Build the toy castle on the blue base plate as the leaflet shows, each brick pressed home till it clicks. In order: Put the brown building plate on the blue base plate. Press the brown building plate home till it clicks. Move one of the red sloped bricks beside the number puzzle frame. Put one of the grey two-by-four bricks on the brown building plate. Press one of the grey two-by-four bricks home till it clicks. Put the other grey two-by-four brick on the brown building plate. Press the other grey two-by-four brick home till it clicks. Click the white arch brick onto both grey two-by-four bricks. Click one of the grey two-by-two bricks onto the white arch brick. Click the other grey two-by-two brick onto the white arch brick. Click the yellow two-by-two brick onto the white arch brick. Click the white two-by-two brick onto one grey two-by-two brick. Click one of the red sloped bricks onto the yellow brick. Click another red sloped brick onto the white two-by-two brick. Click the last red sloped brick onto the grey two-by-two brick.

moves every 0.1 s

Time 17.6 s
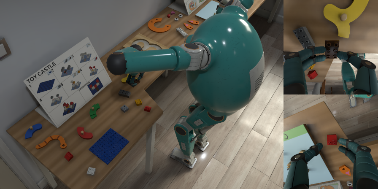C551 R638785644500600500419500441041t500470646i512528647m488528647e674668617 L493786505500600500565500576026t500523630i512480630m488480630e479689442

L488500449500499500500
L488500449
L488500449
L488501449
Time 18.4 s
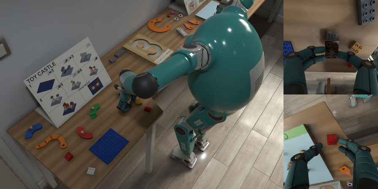C551 R638785644500600500419500441041t500470646i512528647m488528647e674667617 L483786460499600500564501577026t500523630i512480630m488480630e506680407

L487501449e533495479
L487500449500499500500e530495483
L488500449e526494487
L488500449
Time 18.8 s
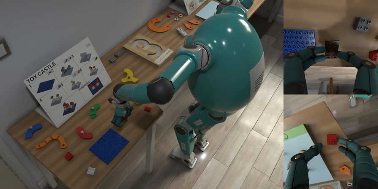C551 R638785644500600500419500441041t500470646i512528647m488528647e674667616 L477786438500600500563500578026t500523630i512480630m488480630e519678399

L488501448
L487501449
L488503450e509502495
L489505454
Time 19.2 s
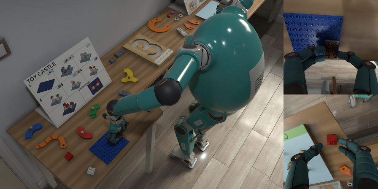C551 R638785644500600500419500441041t500470646i512528647m488528647e674667616 L473786415500600500563500578026t500523630i512480630m488480630e524678397

L491510464500500501500
L494515474
L497515487e486501506
L499512495499500500500
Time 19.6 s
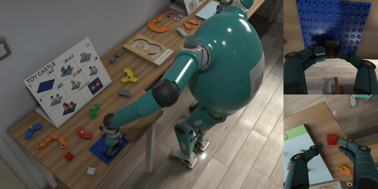C551 R638785644500600500419500441041t500470646i512528647m488528647e674668616 L470791404499600500563500578026t500523630i512480630m488480630e521679398

L500507500
hold
hold
hold
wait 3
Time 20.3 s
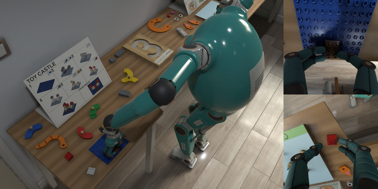C551 R638785644500600500419500441041t500470646i512528647m488528647e674667616 L470793404499600500563501578026t500523630i512480630m488480630e519679399

hold
hold
L501504499504499496500
L502506499508499493500e486504506
L501505500506500495500e487501507
